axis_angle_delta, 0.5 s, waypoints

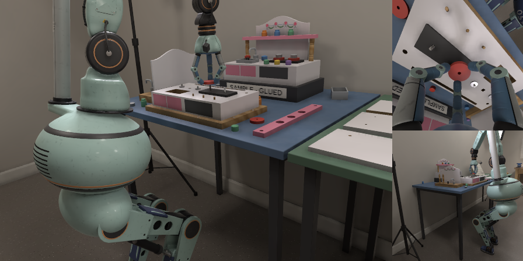R 277 -116 883, 0 0 -100, -18 98 0, 40, tips 0 -25 146, 27 16 146, -25 14 146. Base. Camera -485 -850 1060, 64 69 -32, 72 -70 -7

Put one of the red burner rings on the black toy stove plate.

position: 0.2 -0.4 -0.2; rotation: 0.42 -0.91 0.02 1.3; gripper: 2.6; thumb: 0.0 0.8 -0.3; index: -1.1 -0.5 -0.4; middle: 1.1 -0.6 -0.4
base: 0.0 0.0 0.0
